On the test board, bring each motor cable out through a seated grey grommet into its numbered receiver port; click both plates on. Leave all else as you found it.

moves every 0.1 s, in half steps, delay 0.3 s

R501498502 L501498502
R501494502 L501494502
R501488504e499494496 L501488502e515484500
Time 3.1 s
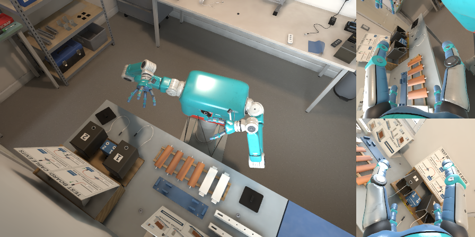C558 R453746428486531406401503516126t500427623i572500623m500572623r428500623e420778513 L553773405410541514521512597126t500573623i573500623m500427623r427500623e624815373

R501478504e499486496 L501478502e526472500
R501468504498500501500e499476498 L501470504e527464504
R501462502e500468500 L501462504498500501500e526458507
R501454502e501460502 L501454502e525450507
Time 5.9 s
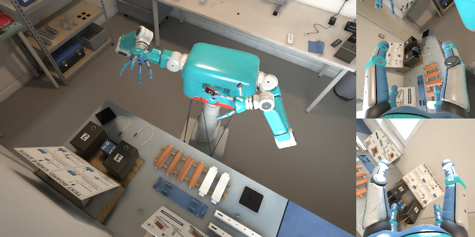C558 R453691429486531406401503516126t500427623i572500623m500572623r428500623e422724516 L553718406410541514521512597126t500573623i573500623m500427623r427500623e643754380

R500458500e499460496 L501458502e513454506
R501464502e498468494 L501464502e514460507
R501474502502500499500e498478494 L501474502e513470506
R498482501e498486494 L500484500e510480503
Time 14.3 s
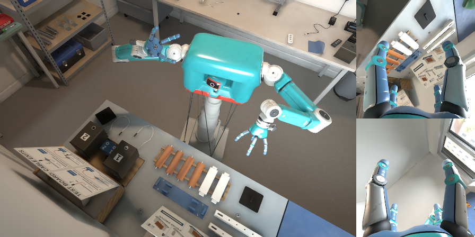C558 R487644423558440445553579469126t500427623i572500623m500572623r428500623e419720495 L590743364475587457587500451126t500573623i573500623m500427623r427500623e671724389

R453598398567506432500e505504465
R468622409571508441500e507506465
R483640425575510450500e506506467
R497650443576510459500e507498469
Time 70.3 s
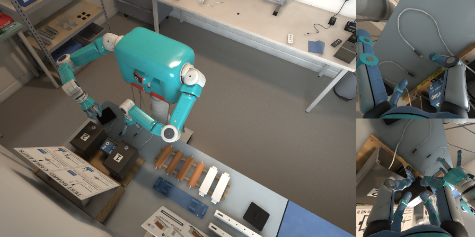C558 R386772426546586477576449459030t500479623i522500623m500522623r479500623e332744500 L430806426498600499582501443060t500543623i596500608m500469613r404500609e494758388

R523486532485510467500 L502498499t500491495m500505500
R523486532487508468500 Lt500493498m500505500
R523486530487508468500 Lt500495499
R525486529487508467500 Lt500495500
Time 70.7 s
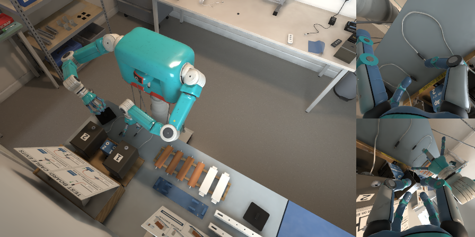C558 R392769432563569465557428461030t500479623i522500623m500522623r479500623e333751514 L430807428500600500583500444037t500529612i596500608m500479611r404500609e492760389

R523486532485508467500 Lt500493500
R523486532485508467500 Lt500495500
R525486531487508467500 Lt500495500
R525486531487508467500 Lt500500499i499500501m500503499
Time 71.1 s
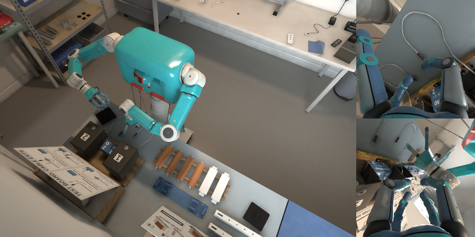C558 R397765438575548454536413466030t500479623i522500623m500522623r479500623e336758528 L430807428500600500583500444026t500523611i596500608m500483611r404500609e492760389

R523488530485508469500 Lt500497497i496500503m500507496r502500502
R520490522488508477500 Lt500499500i500500501m500499500r500500499
R515492516493506481500 Li501500499m500498501
R507494508
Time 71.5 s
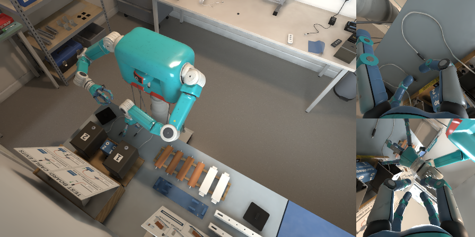C558 R402762445580524446511404474030t500479623i522500623m500522623r479500623e345767541 L430807428500600500583500444021t500518611i596500609m500484611r404500609e492760389

R503496503499500496500 Lr498500498
R501498502 Lr498500498
Lr498500498
L501502502
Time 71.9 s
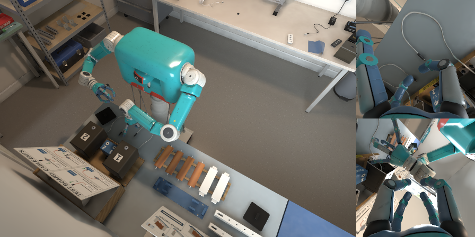C558 R404760447580512442499402479030t500479623i522500623m500522623r479500623e352773547 L431807428500600500583500444020t500517611i596500609m500484611r407500611e492760389

L502524499r498500498
L505550496r498500498
L508568493r498500498
L508574493500498500500r498500498
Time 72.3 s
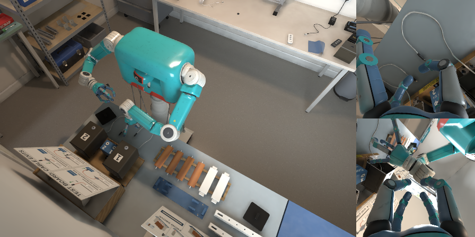C558 R404760447580512442499402479030t500479623i522500623m500522623r479500623e352773547 L430808428500600500583500444020t500517611i596500608m500484611r408500612e492760389

L507568495r498500498
L504556499
L502540499
L501526502r496500497
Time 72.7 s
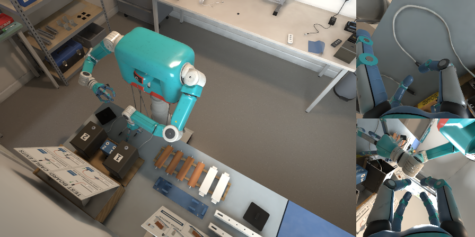C558 R404760447580512442499402479030t500479623i522500623m500522623r479500623e352773547 L432823426501600500583500445020t500517611i596500608m500484611r409500613e496765392

L501516502
L501510502
Lr497500497
Lr497500498
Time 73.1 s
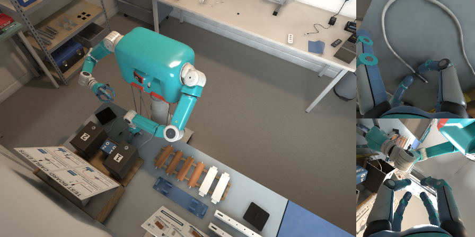C558 R404760447580512442499402479030t500479623i522500623m500522623r479500623e352773547 L432832426500600500583500445020t500517611i596500608m500484611r409500613e497769394

Lm500499501r497500497
hold
Lt500496501m500503501r497500497
Lm500504501r499500499
Lt500496501
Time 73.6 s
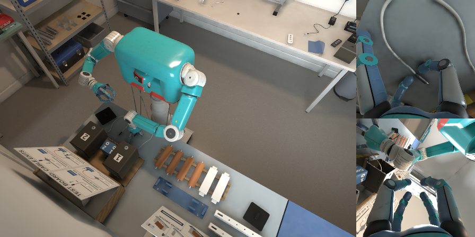C558 R404760447580512442499402479030t500479623i522500623m500522623r479500623e352773547 L432832426500600500583500445019t500517611i596500608m500484610r405500610e497769394

Lt500496501m500504501
L502500499t500496501m500504501
Lt500496501m500504501
Lt500496500m500504500
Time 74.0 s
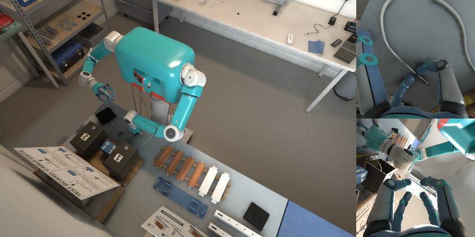C558 R404760447580512442499402479030t500479623i522500623m500522623r479500623e352773547 L432832426500600500583500445011t500512611i596500608m500488610r403500608e497769394

Lt500500499m500501500
Lt500499498i499500501m500503497r502500502
Lt500495497i496500504m500507495r505500504
Lt500494497i495500504m500509495r505500504
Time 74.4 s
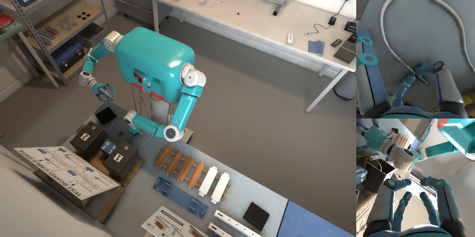C558 R404760447580512442499402479030t500479623i522500623m500522623r479500623e352773547 L432832426500600500583500445004t500508611i596500608m500491611r403500608e497769394

Li495500504r505500504
Lt500495497i495500504r505500504
Li495500504r505500504
Li495500504r505500504
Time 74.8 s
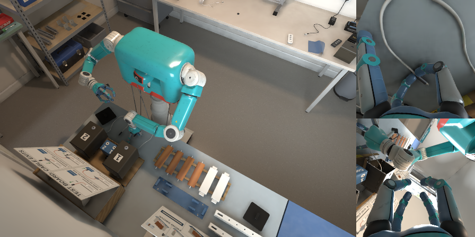C558 R404760447580512442499402479030t500479623i522500623m500522623r479500623e352773547 L432832426500600500583500445002t500507610i594500611m500492610r406500610e497769394

Li495500504r505500504
hold
L501498502t500494496i495500504m500509494
L501490502t500493495i493500505m500510493r505500504
L501480502r505500504
L503466503t500494496m500509494r505500504
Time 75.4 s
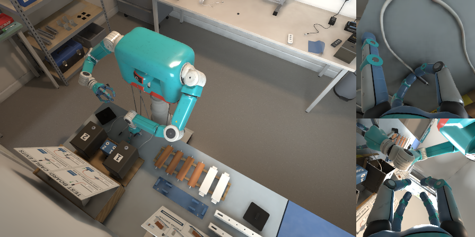C558 R404760447580512442499402479030t500479623i522500623m500522623r479500623e352773547 L432832426500600500583500445001t500507611i591500613m500493610r407500611e497769394

L504454505499500503500t500496498i497500502m500506497r506500504
L506452500490498508500t500497498i499500501m500504497
L508454493481498512500m500505497r502500501
L507466484474500515500i502500499r502500501
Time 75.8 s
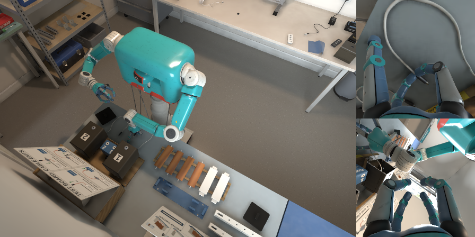C558 R404760447580512442499402479030t500479623i522500623m500522623r479500623e352773547 L432828426500600500583500445001t500507611i585500617m500493611r412500615e497768393

L504478479471500518500i503500498
L506486476467500520500
R502498499 L506486476467500520500r502500501
R511498496 L506486476467500520500
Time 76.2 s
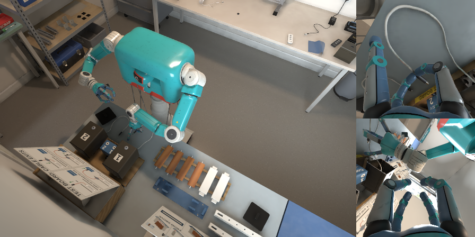C558 R404760447580512442499402479030t500479623i522500623m500522623r479500623e352773547 L433819424490598485584500445002t500507611i585500618m500492611r416500618e499764390

R520498490 L506486476467500520500
R516496491 L506486476467500520500
L506486476468498522500
L506486476468498522500
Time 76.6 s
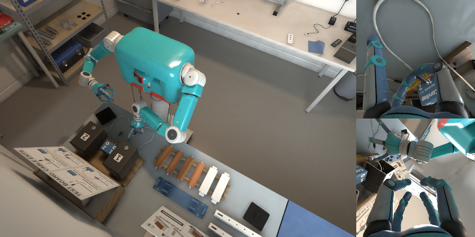C558 R405760447580512442499402479030t500479623i522500623m500522623r479500623e352773547 L434817419478591465584500445002t500507611i587500616m500492611r418500619e500764388

L506486476467500520500
R501498502 L505486474467500520500
L505486474467500520500
L506486476467500520500
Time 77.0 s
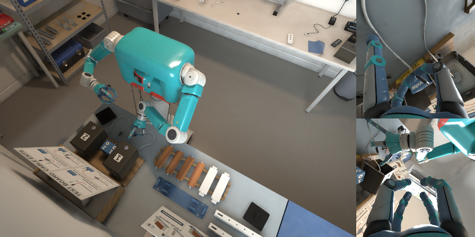C558 R407760446580512442499402479030t500479623i522500623m500522623r479500623e352774545 L435814413465575444584500446002t500507611i587500616m500492611r418500619e501763388

L506488476467500520500e492498501
L506488476468498522500
L505486474468498522500
L505486474469500519500e512516508
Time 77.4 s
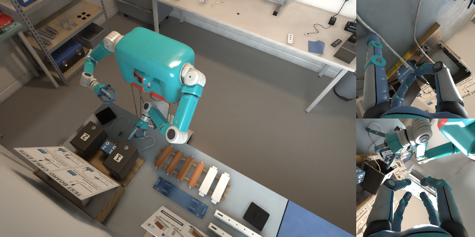C558 R407760446580512442499402479030t500479623i522500623m500522623r479500623e352774545 L436811407455554429584499446002t500507611i587500616m500492611r418500619e501764388

L505488474469500519500e526528511
L505490474467500520500e529532514
L504488477469500519500e525526514
L503490481476500514500e524522512
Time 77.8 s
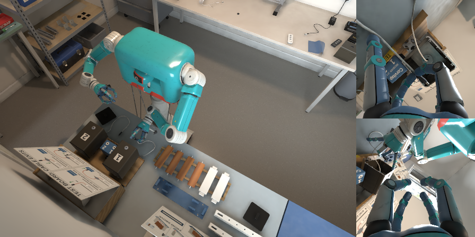C558 R407760446580512442499402479030t500479623i522500623m500522623r479500623e352774545 L436807400449525418585500447002t500507611i587500616m500492611r418500619e503766390

L503492486481500512500e522520511
Le514512507
hold
hold
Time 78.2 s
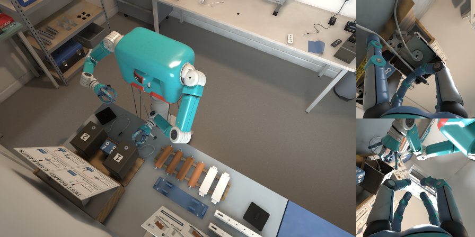C558 R407760446580512442499402479030t500479623i522500623m500522623r479500623e352774545 L437805396447503415585500447002t500507611i587500616m500492611r418500619e507770392

hold
Lr501500500
hold
Li493500504
hold
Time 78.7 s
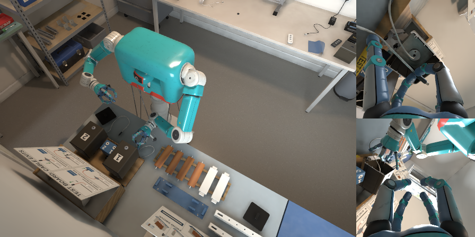C558 R407760446580512442499402479030t500479623i522500623m500522623r479500623e352774545 L437805395447498415585500447002t500507611i587500616m500492611r419500619e508772393

Li493500504
Li493500504
Li493500504
Li493500503
Li493500503
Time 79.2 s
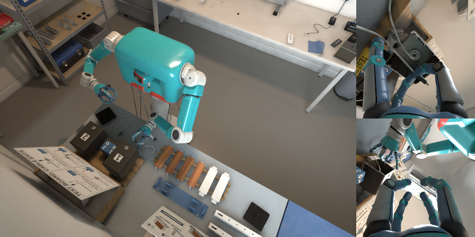C558 R407760446580512442499402479030t500479623i522500623m500522623r479500623e352774545 L437805395447498415585500447002t500507611i581500620m500492611r419500619e508772392

Li493500503
hold
L502498499
Li503500498
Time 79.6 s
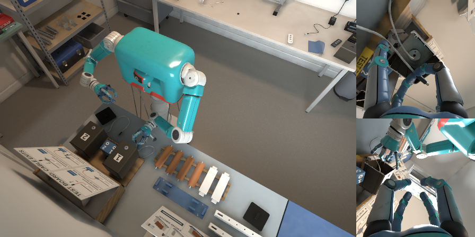C558 R407760446580512442499402479030t500479623i522500623m500522623r479500623e352774545 L437805395447498415585500447002t500507611i573500624m500492611r419500619e508772392

Li502500499
Li493500502
Li493500503
Li493500502
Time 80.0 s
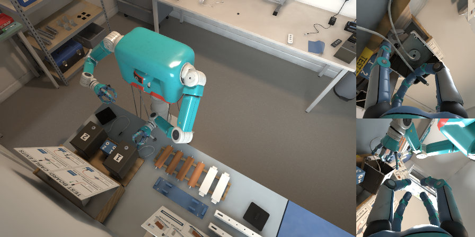C558 R407760446580512442499402479030t500479623i522500623m500522623r479500623e352774545 L437805395447498415585500447002t500507611i570500625m500492611r419500619e509772392

Li492500502
Li492500502
Li492500502
Li492500502
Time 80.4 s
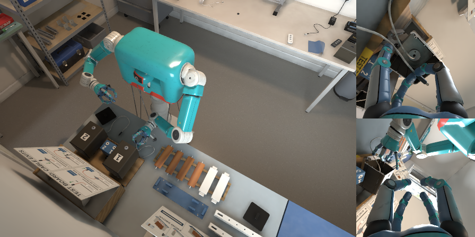C558 R407760446580512442499402479030t500479623i522500623m500522623r479500623e352774545 L437805395447498415585500447002t500507611i565500627m500492611r419500619e509772392

hold
hold
Li503500499
Li503500499
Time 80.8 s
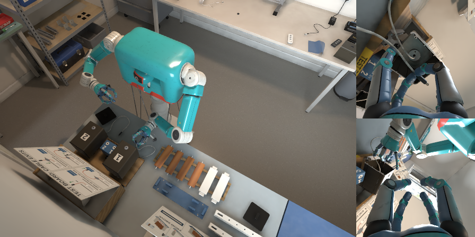C558 R407760446580512442499402479030t500479623i522500623m500522623r479500623e352774545 L437805395447498415585500447002t500507611i557500629m500492611r419500619e509772392

hold
Li503500499
Li503500499
hold
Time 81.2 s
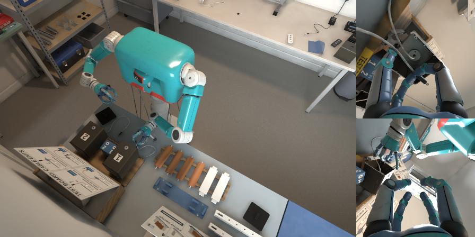C558 R407760446580512442499402479030t500479623i522500623m500522623r479500623e352774545 L437805395447498415585500447002t500507611i556500629m500492611r419500619e509772392

Li503500499
hold
hold
Li502500499
Li492500501
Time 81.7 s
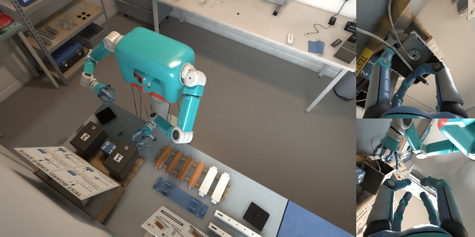C558 R407760446580512442499402479030t500479623i522500623m500522623r479500623e352774545 L437805395447498415585500447002t500507611i560500628m500492611r419500619e509772392

Li492500501
hold
Li492500501
Li492500501
Li492500501
